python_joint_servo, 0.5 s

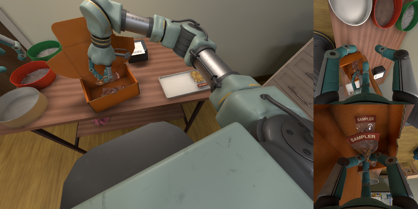R joints 84 18 -71 88 -131 111 77, 541 1 107, 7 27 -96, -72 68 14, 8, tips 0 -10 147, 13 9 145, -9 6 147. L joints 99 40 -70 94 -144 129 27, 578 237 248, 35 -2 -94, 87 39 31, 51, tips 0 34 147, 29 -17 147, -29 -17 146. Torso joints 243. Base. Camera 90 -30 486, 49 -24 -83, -44 -90 0
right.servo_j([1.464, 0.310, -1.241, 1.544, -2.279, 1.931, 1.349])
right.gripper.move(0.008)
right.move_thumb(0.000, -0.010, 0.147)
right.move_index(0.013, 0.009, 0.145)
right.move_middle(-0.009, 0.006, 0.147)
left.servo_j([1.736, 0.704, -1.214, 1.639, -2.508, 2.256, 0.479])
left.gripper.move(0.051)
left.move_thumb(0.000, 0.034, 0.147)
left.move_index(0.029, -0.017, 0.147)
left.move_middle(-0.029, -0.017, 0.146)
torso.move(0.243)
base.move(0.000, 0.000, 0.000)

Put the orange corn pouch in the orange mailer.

right.servo_j([1.345, 0.318, -1.270, 1.555, -2.334, 1.830, 1.375])
right.gripper.move(0.000)
right.move_thumb(0.000, -0.005, 0.144)
right.move_index(0.008, 0.005, 0.143)
right.move_middle(-0.003, 0.001, 0.143)
left.gripper.move(0.052)
left.move_index(0.030, -0.017, 0.147)
left.move_middle(-0.030, -0.017, 0.147)
